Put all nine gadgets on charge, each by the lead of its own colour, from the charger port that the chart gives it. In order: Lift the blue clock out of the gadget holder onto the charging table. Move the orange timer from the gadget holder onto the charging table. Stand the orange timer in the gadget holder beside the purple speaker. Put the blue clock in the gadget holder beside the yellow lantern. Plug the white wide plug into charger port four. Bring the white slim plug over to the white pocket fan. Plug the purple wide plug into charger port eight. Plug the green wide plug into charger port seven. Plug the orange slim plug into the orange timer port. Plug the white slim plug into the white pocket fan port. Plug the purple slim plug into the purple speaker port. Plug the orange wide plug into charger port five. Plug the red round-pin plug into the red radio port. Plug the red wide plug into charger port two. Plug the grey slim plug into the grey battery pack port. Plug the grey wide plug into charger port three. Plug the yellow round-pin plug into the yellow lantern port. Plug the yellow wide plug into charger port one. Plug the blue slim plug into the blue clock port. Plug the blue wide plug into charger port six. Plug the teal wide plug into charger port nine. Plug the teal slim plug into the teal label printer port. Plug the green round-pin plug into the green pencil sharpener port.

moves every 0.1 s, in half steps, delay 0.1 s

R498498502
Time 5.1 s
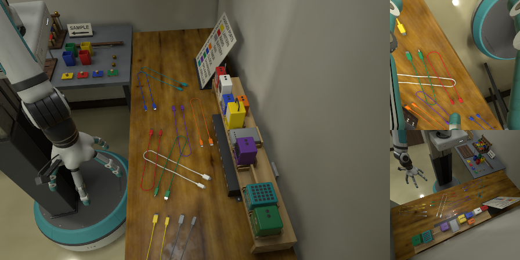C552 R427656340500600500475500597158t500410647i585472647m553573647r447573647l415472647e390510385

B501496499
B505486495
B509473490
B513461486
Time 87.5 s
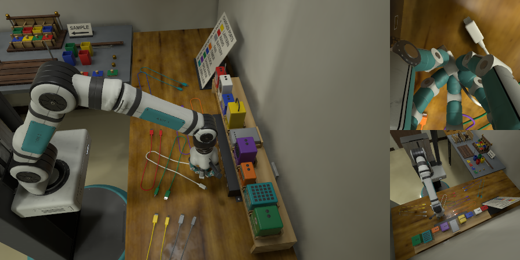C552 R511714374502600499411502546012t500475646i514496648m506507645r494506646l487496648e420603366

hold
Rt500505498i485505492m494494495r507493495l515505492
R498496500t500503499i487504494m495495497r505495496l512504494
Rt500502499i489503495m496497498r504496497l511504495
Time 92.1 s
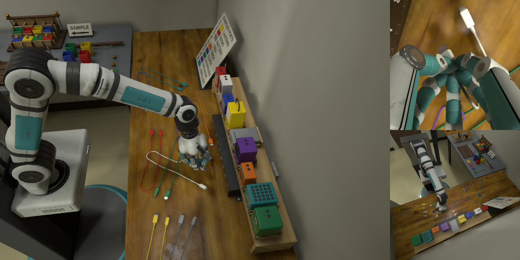C552 R503705380526594476411533530004t500483643i514495650m506504645r495504646l487495650e402595370

R467478529481474462500
R471480531487470460500
R475484537495468462500
R479488541503466466500
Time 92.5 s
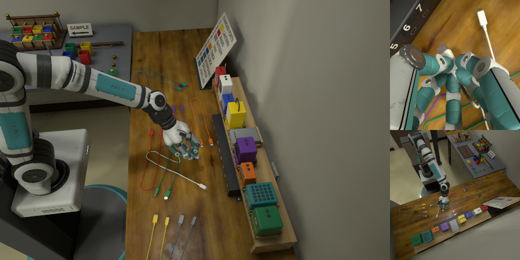C552 R498701387557579477420560507004t500483643i514495650m506504645r495504646l487495650e387591368

R489496544509466474500
R499506544512468482500
R511520542514470490500
R521534539514474498500
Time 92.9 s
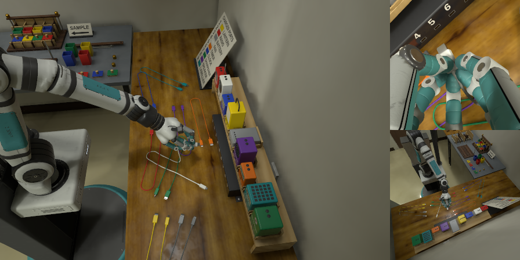C552 R498702398571570498430571494004t500483643i514495650m506504645r495504646l487495650e384590367

R525538533510482502500
R525536525506490504500
R518522514502494502500
R508508504
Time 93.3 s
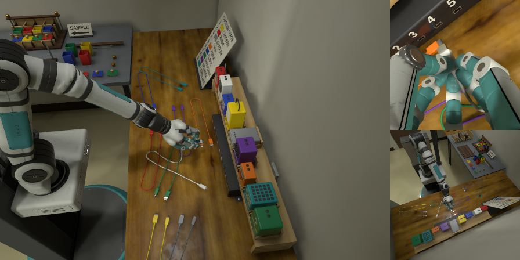C552 R502710405569572508429569491004t500483643i514495650m506504645r495504646l487495650e394592371

hold
Rr509491493
hold
hold
hold
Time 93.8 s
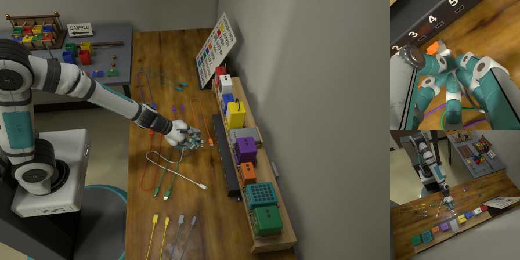C552 R503710405569572508429570490004t500483643i514495650m506504645r495503646l487495650e394592371

hold
R514504498500500502500
R528512501500500504500
R532518503500500506500
R530518503500500506500
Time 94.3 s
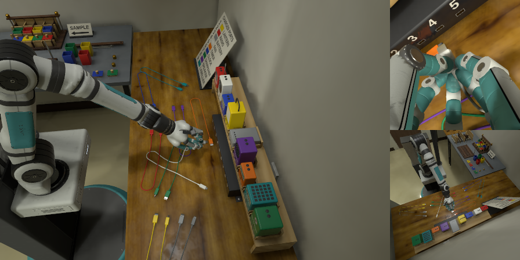C552 R508713405567574508427568490004t500483643i514495650m506504645r495503646l487495650e399594373

R530516501500500506500
R530514501502498506500
R518508500
R504500500500500500500
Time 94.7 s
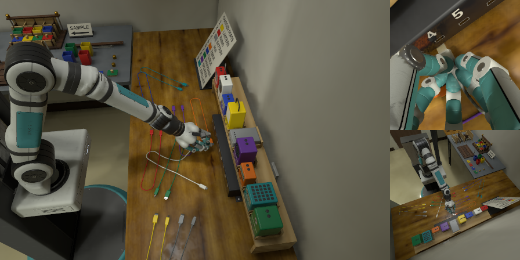C552 R513717406564576509424565490004t500483643i514495650m506504645r495503646l487495650e406597374

hold
hold
hold
R506500496
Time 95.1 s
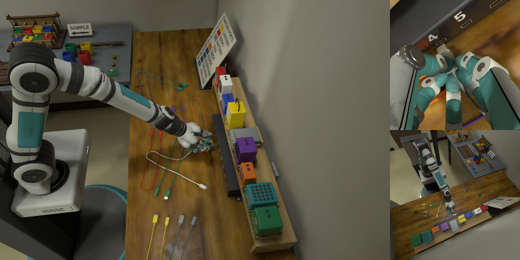C552 R513716406564576509424565490004t500483643i514495650m506504645r495503646l487495650e406597374

R510504496500502500500
R508504498
R504502500
R502502500
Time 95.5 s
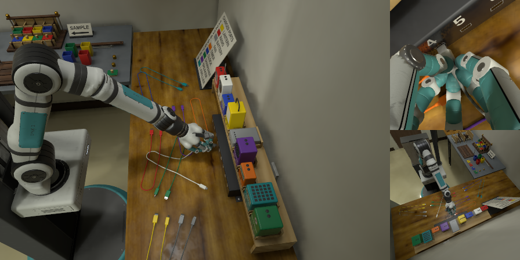C552 R515718406564576508424565490004t500483643i514495650m506504645r495504646l487495650e408598375

R500504502
R500504502
R500502500
R500500500l520507489
